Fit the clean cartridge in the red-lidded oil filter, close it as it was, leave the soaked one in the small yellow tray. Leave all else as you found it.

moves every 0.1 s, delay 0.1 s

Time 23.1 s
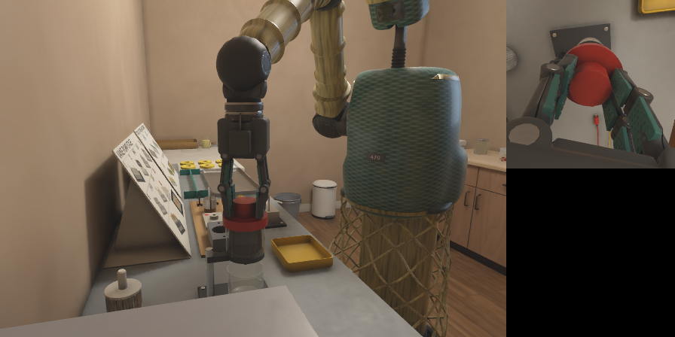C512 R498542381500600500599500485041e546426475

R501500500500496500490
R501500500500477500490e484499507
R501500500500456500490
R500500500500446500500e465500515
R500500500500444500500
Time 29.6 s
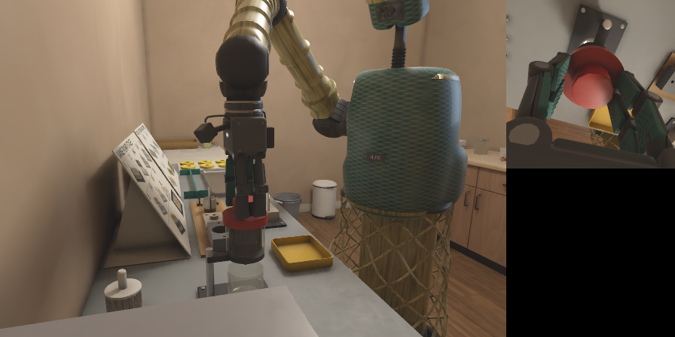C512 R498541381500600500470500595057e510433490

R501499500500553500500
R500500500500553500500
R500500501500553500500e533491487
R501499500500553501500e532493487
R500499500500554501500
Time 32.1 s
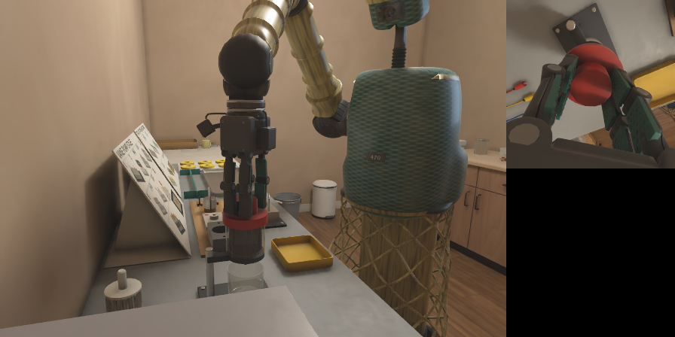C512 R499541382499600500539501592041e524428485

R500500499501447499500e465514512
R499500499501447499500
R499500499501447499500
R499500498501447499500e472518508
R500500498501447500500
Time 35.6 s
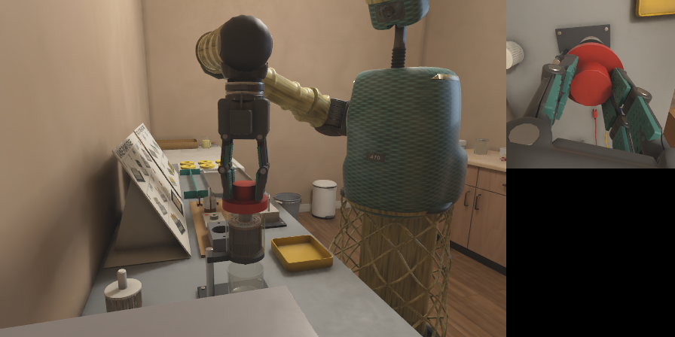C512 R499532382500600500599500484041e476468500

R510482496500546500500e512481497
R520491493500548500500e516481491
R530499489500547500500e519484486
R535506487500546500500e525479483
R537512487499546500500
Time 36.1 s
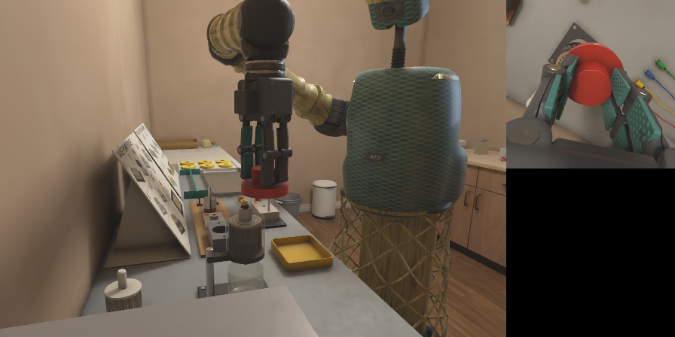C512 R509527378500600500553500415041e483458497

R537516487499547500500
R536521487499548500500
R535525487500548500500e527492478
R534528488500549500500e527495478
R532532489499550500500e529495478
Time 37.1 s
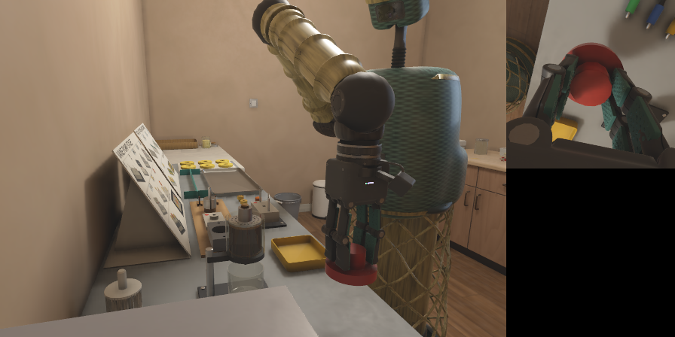C512 R542559366499600500404500473041e515448472

R509542498500555500500e530505480
R505536499499552500500e527505482
R501526500499542500500e522502488
R500515500500529500500e516500492
R500508501500514500500e508501496
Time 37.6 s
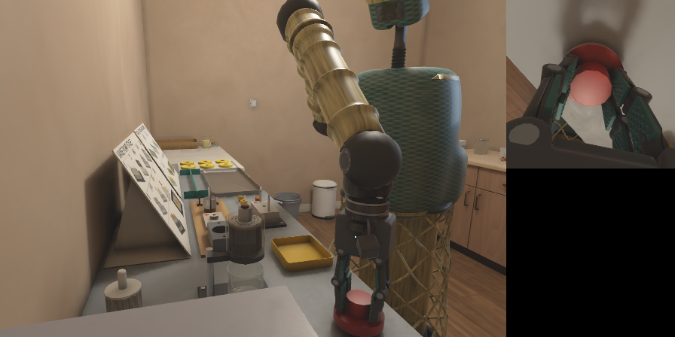C512 R545578365500600500419500559041e530451462

R500505501500504500521e503501498
Re500501499
hold
hold
hold
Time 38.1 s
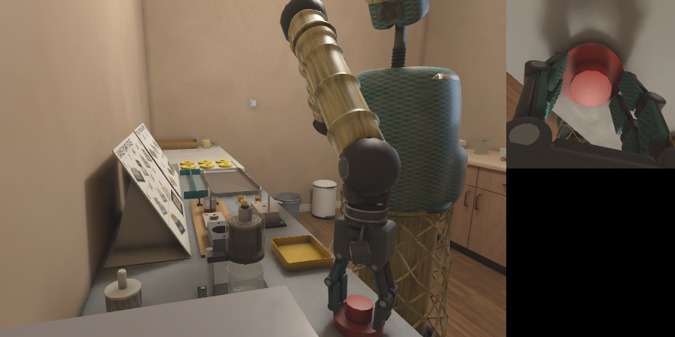C512 R545580365500600500424500565062e532451461

hold
R500494500
R500487500
R501477500
R501470500
R498463500e498483513
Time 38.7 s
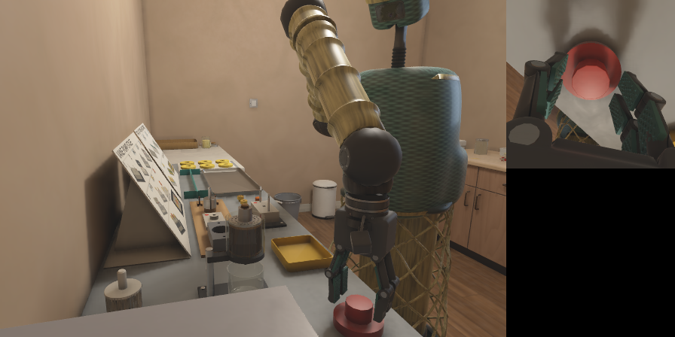C512 R545575365500600500424500564062e533448463

R495458502e496481516
R489454504e494479519
R483452506e492479521
R475455509e488481523
R468460511e484484523
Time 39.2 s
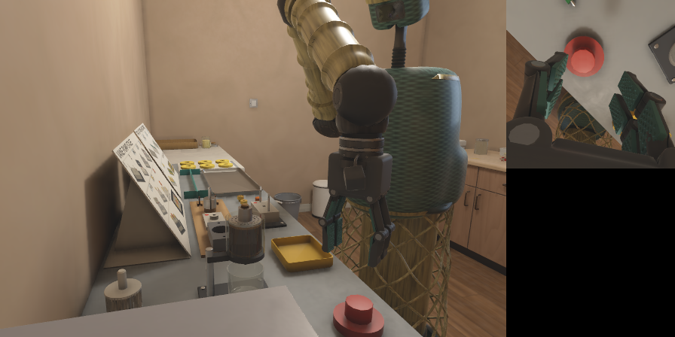C512 R541552367500600500423500564062e531437472

R462467513e481487523
R458472514e480490522
R455478515e478494521
R453483516e477497520
R453488516e477499519
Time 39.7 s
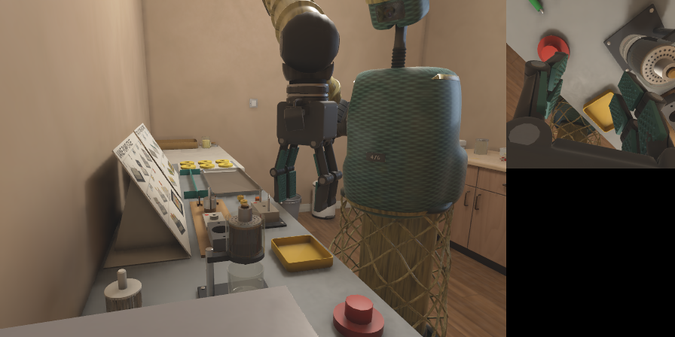C512 R520534374500600500423500564062e520430485

R455493515e479501517
R464499512e483503512
R476504509e488504507
R489505504e494503502
R497503501
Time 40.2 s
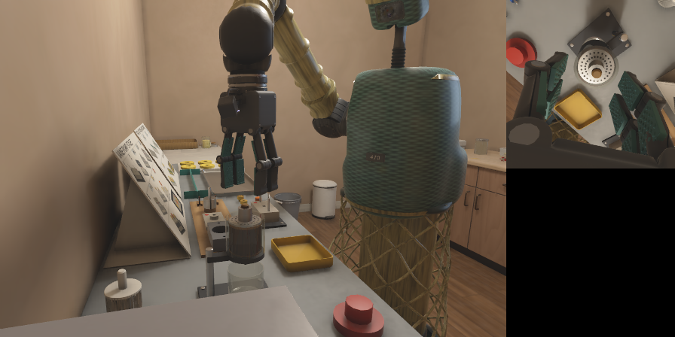C512 R499532381501600500423501564062e510431493

hold
hold
R501506501500500501482
R501512502
R501520501
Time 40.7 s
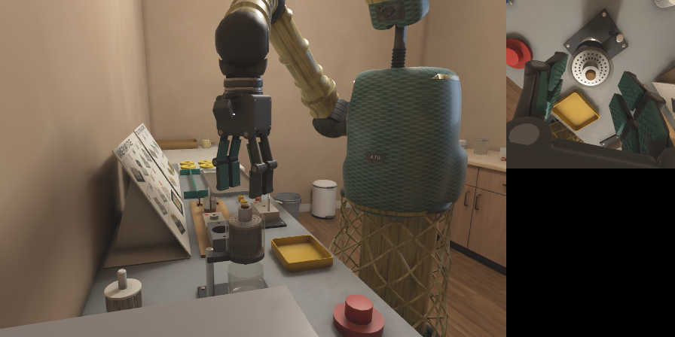C512 R498533381500600500423500564062e510431493

R501523500
R501519501
R500509501
R500503500
hold
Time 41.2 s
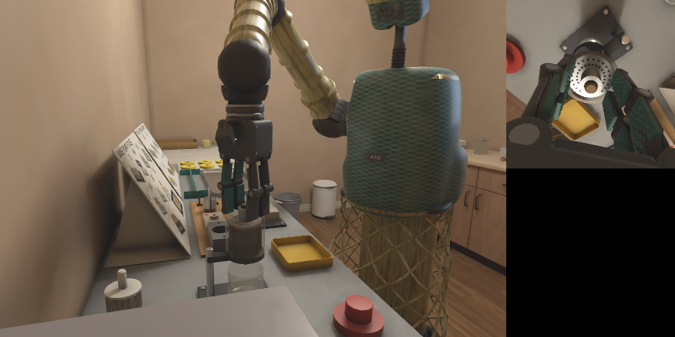C512 R498543382499600500423500564044e509434490

hold
hold
R501499501500500500460
R501499501500500500460
R500500500500500500460
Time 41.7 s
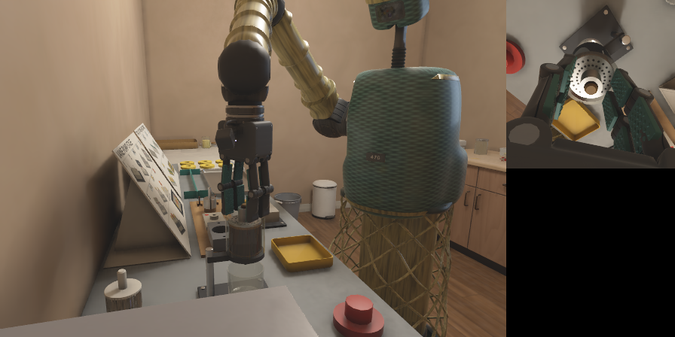C512 R498543382499600500423500564042e509434490

R500500500500500500477
R500499500
R500492500
R500483500e499496505
R501473500
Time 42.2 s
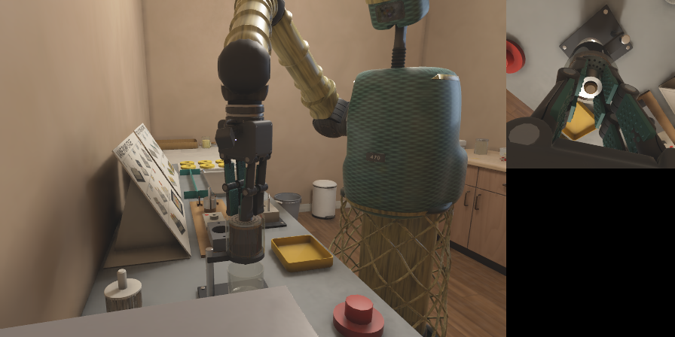C512 R498542382500600500423500564020e509434491

R502469500
R511473501
R523483501
R535493502
R543503504e516490499
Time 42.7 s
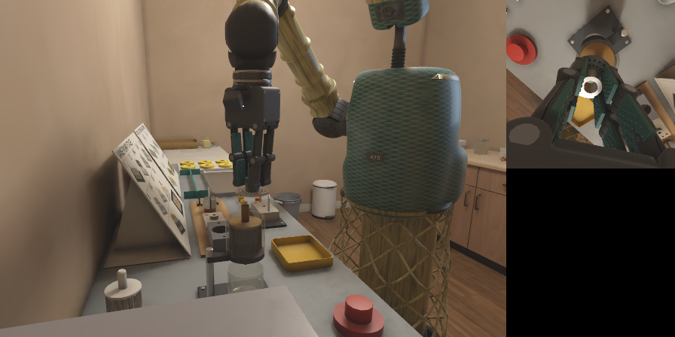C512 R501530382500600500423500564020e513428494

R544515504e514494495
R540528503
R533538502
R526544502
R519548502
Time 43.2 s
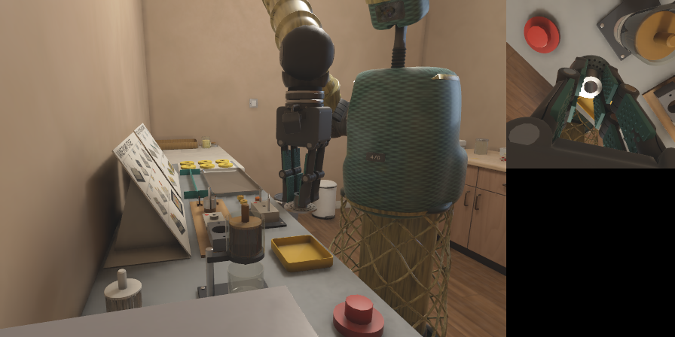C512 R523538384499600500424499564020e521425490

R514550502e500518480
R510551501
R507550501
R505546501
R502539501
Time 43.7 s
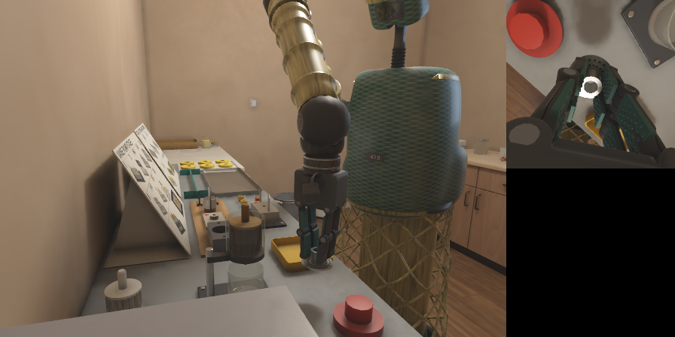C512 R531568385500600500424499564020e523435478

R501528501e497516489
R500518501e496511494
R500509500e499506496
R500505500500500500520e500503498
Re500501499
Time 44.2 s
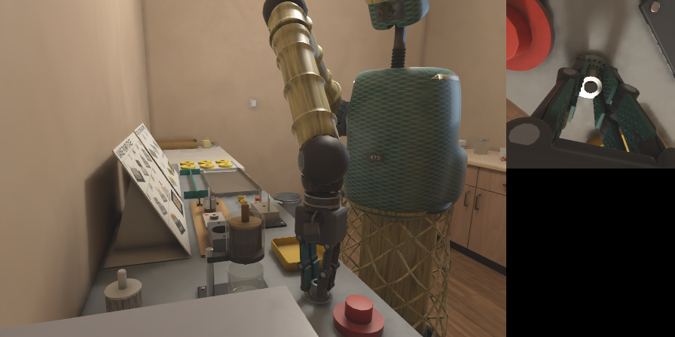C512 R532582385499600500424500564020e522442472

hold
hold
hold
hold
R500494500
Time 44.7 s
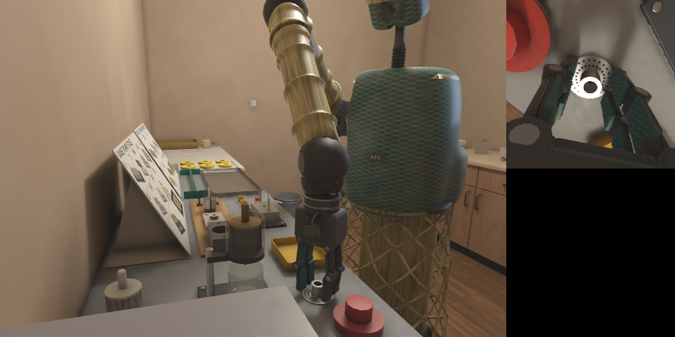C512 R532582385499600500424499564040e522443472

R500487500
R500480500
R500476500
R500470500
R499465500
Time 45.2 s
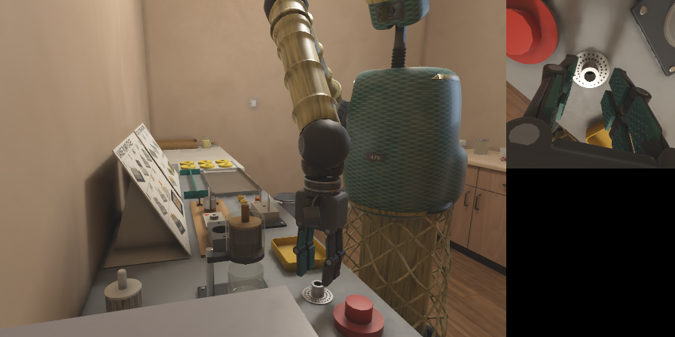C512 R532573385499600500424499564040e523438475

R496459500e497483518
R493454499e495483520
R488452498e495483521
R485453498e495486519
R479456498e493489518
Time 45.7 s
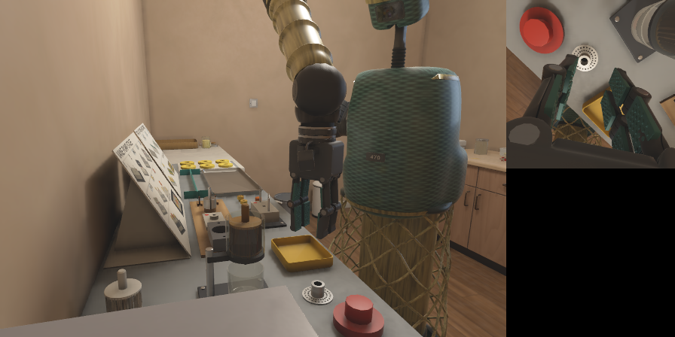C512 R528549384499600500423500564040e522429485

R473460498e490493516
R465467497
R460475497
R458488496
R459498496
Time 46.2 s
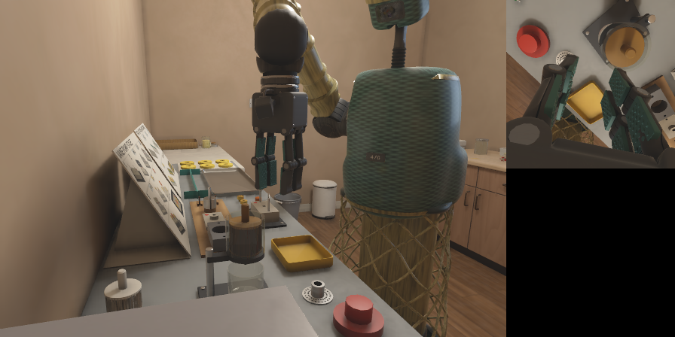C512 R510531383500600500423500564040e516426493

R469508497
R480514498
R492518499e492510496
R498519500
R500518501
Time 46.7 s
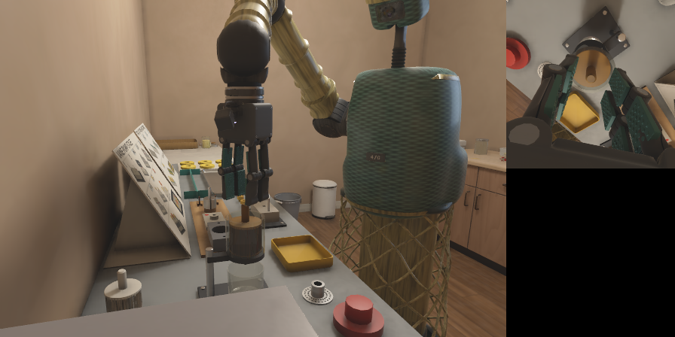C512 R499537382500600500423500564040e509432492

R501514500
R501509500
R501505500
hold
hold
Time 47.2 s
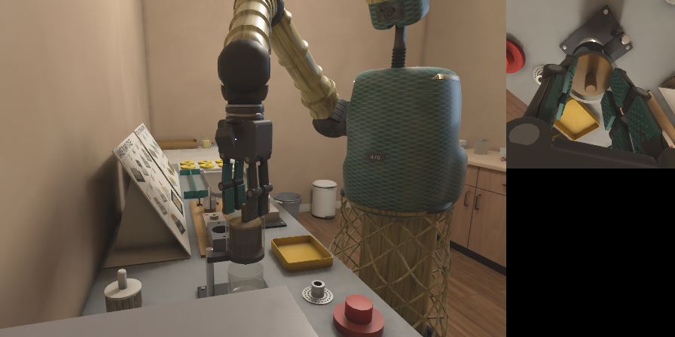C512 R498543382500600500423500564040e508434490

hold
R500500500500501500460
hold
R500500500500500500500
hold
hold
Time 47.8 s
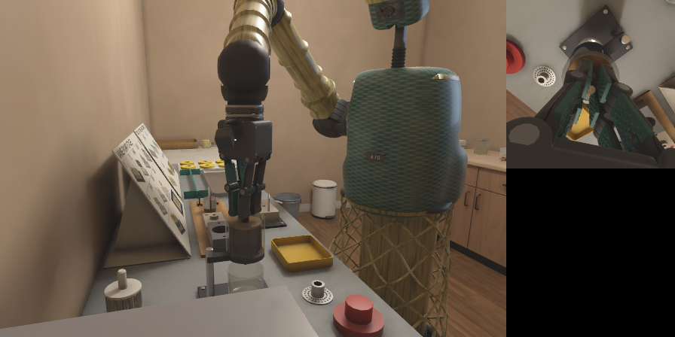C512 R498543382500600500424500565008e508434490

hold
R501496500
R501490500
R500480500
R500471500
R500464500e503489510
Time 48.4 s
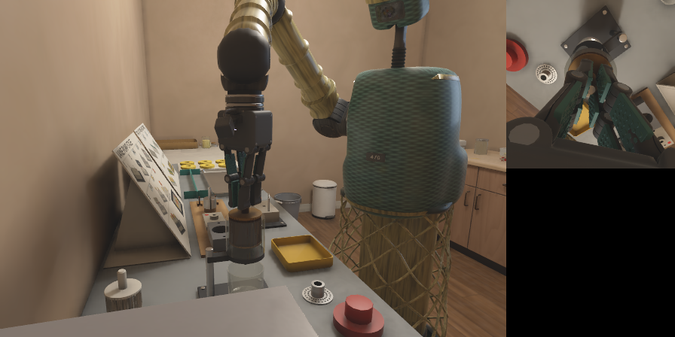C512 R498537382500600500424500565008e509433492

R501460500e503489510
R503465504
R509477511
R518489521
R525498532
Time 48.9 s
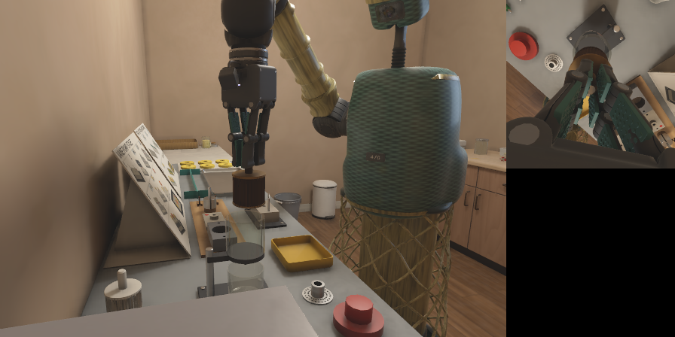C512 R501521385500600500424500565008e512425498

R530505539e505478529
R532510541e504481528
R531516539
R530522537
R529527535
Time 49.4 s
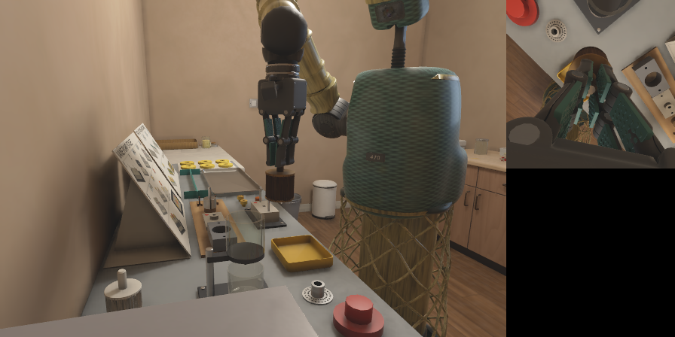C512 R517527406499600500424500565008e516414512

R526532533e504494508
R522537528
R517542522
R512542515
R507536508
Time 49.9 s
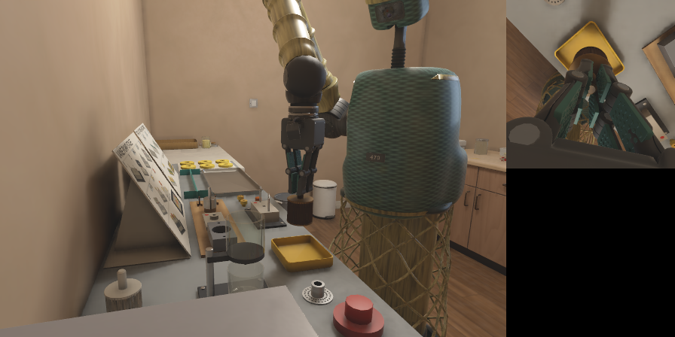C512 R528544420499600500424499565008e520411513

R503526504
R501515502
R501506500
hold
R500500500
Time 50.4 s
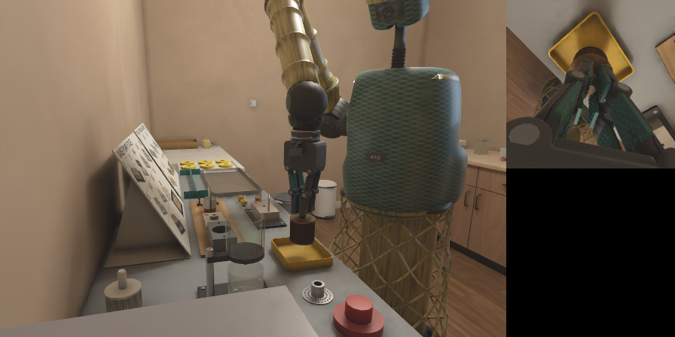C512 R530557422499600500424499565008e520414507

hold
hold
R499504503e493503501
R499511506500499499500e492505499
R499520505e496507492
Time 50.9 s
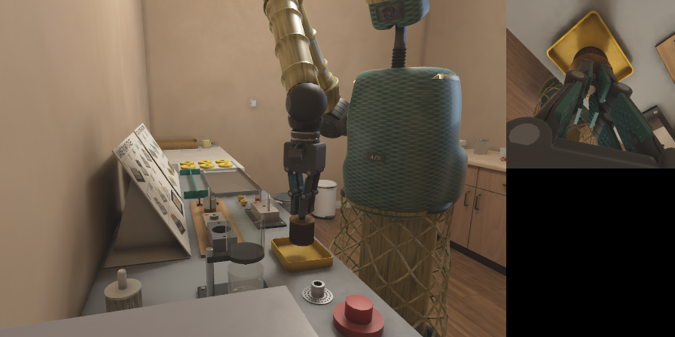C512 R529558423499600500424499565008e519415507

R499523503e499508487
R500517501e500506489
R501509500500500501532e501503494
Re501501499
R500500501
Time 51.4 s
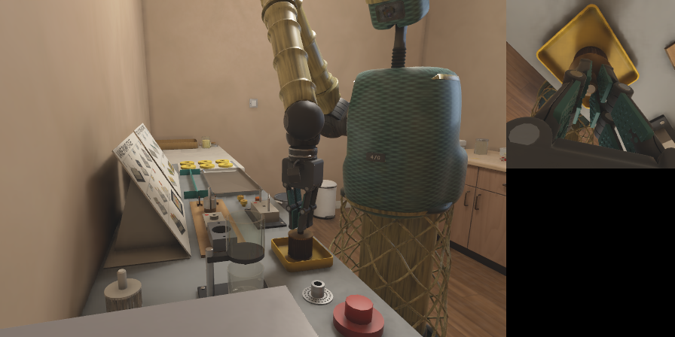C512 R529567424500600500423499564018e518418502

hold
hold
hold
R501494500500500500516
R501487500
R500479500
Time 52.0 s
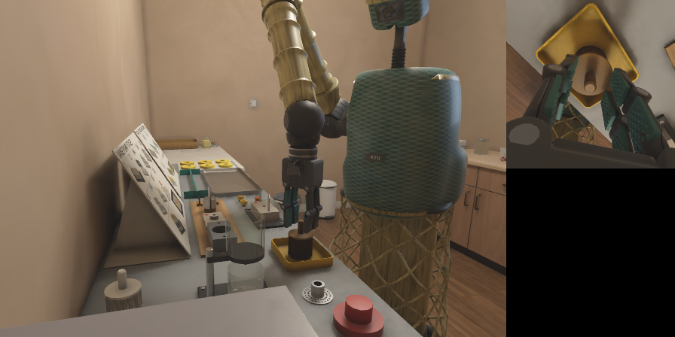C512 R529566424500600500423499564042e518418503

R499475499
R495471497
R489469493
R479470486e487499514
R469473479e483506508
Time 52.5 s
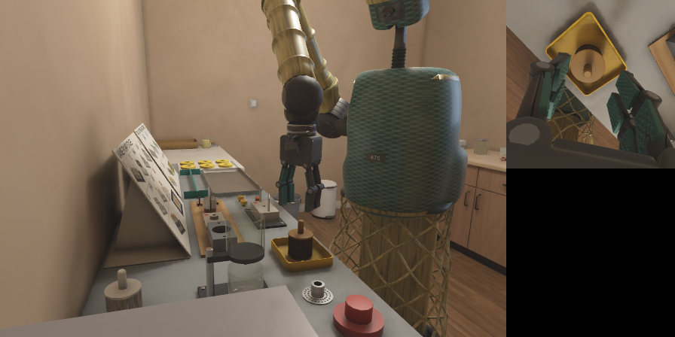C512 R527552423500600500423500564056e518413511

R462479474e482510502
R460483472e483513496
R459487472e484515492
R458490472e485517489
R457494472e485519487
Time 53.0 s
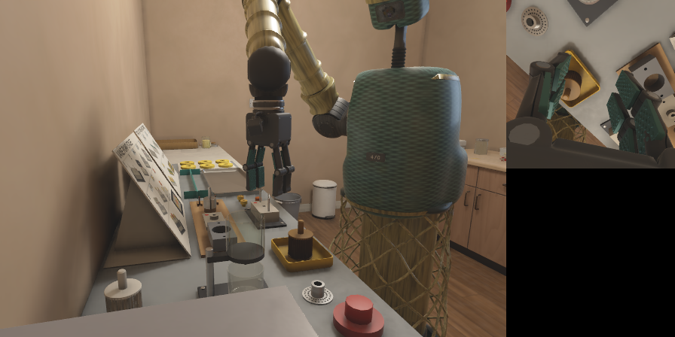C512 R507540410500600500423500564056e509419512

R457496471e486521485
R457498471e487523482
R457499471e488525481
R457501471e488527479
R458504471e489529477
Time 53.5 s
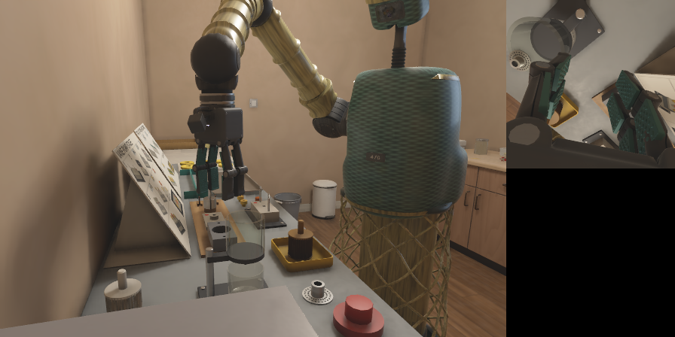C512 R484538394501600501423500564056e500431503

R458507471499501501500e490531476
R458510472e491535474
R459513472e492539473
R460517473500500501500e494543471
R464523475e495545472
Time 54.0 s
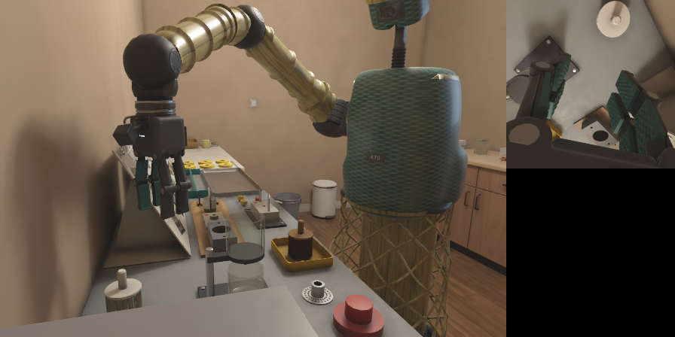C512 R460541379501600500424501565056e495450489

R470527479
R480527487
R491524493
R498515497
R500507499
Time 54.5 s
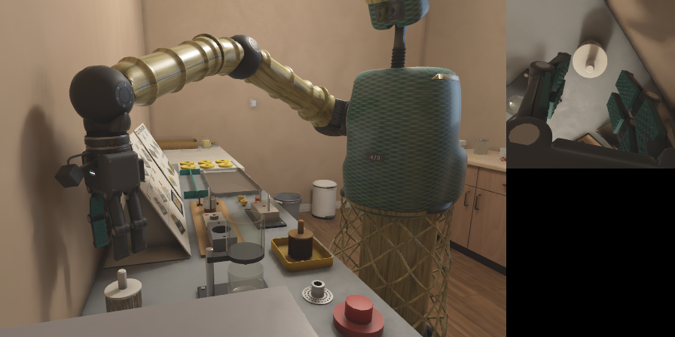C512 R447554370501600501424500564056e493470478

hold
hold
hold
hold
hold
R501506500500500500480
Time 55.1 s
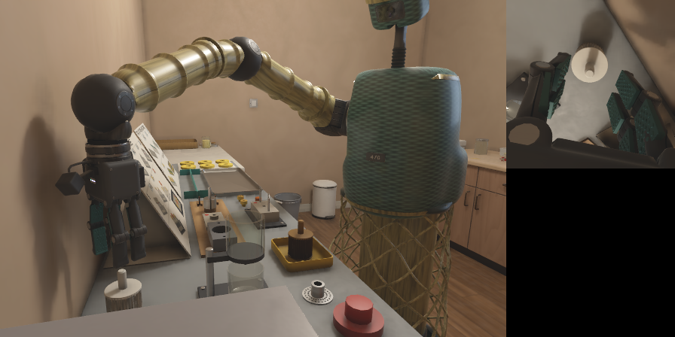C512 R447556369500600500423500564056e493471477

R502513500
R502522499
R501525499
R501520500
R501510500
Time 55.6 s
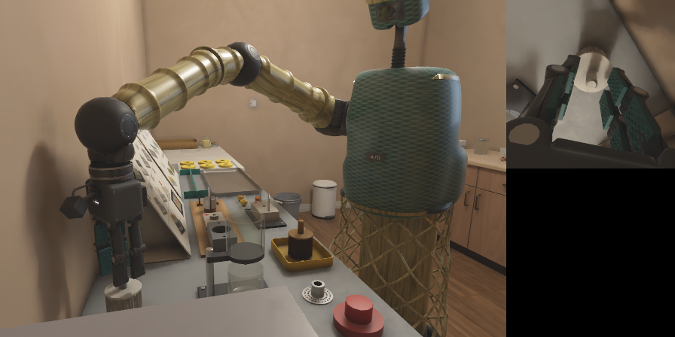C512 R447566369500600500423500564036e492475476

R501503500
hold
hold
hold
R500499501500500500464
hold
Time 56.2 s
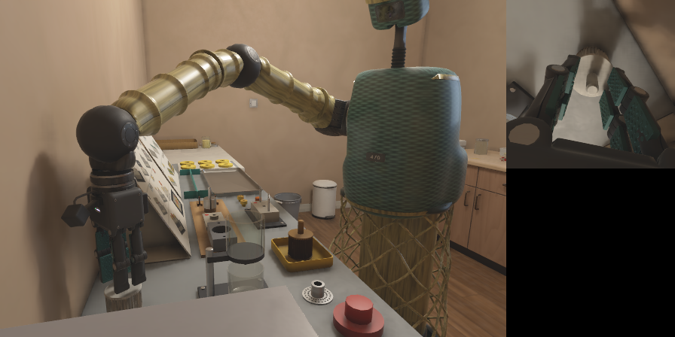C512 R447567369500600500424500564036e492476476

hold
hold
R500499500
R500494500
R501487500
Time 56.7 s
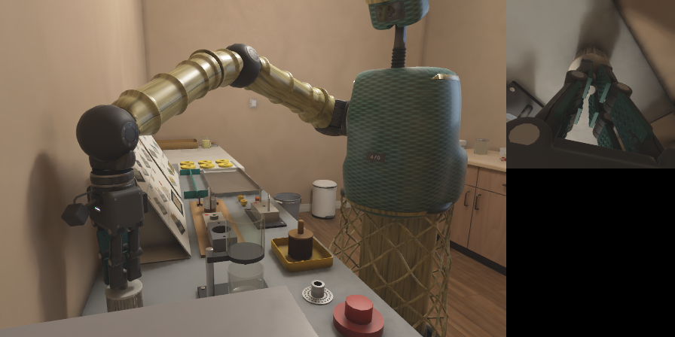C512 R447567369500600500424500564008e492476476

R501477500
R501468500
R502460500e503483506
R506456501e503480508
R512454503
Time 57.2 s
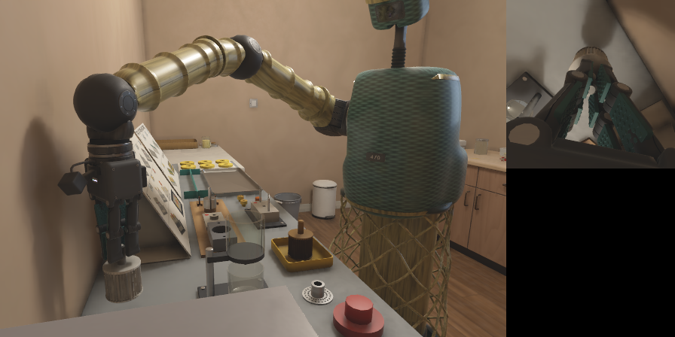C512 R448554369500600500423500564008e493469478

R520453504
R529457506
R535462508
R540469510
R544475511e512466518
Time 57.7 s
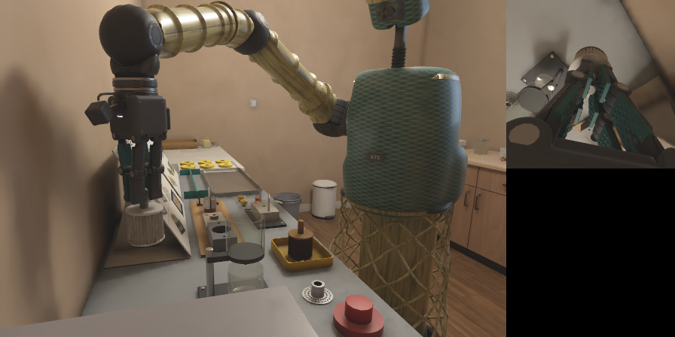C512 R460531372499600500423500564008e499451484

R548481511
R550486511
R551492511
R549496511
R541502510e511484509
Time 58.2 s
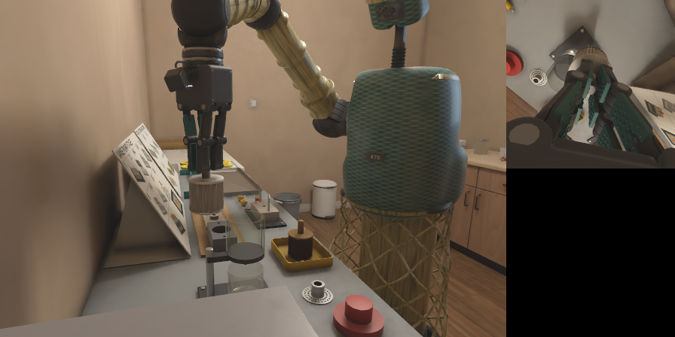C512 R485522378499600500424499565008e507433493

R530506507
R516509503
R505509500
R501507500
R500504500499500500500
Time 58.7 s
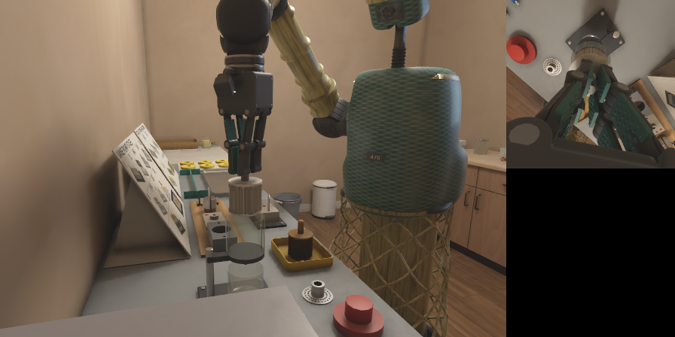C512 R499524382500600500424500565008e511428495

hold
hold
R500501500
R500503500
R500506500
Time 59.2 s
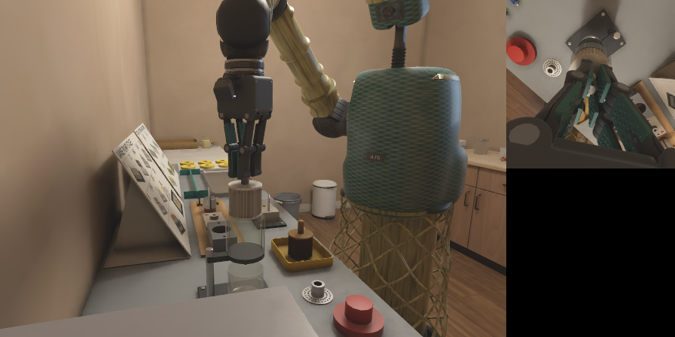C512 R498526382500600500424500565008e511428495

R500510500
R500516500
R501522500
R501527500
R500528500e494511493
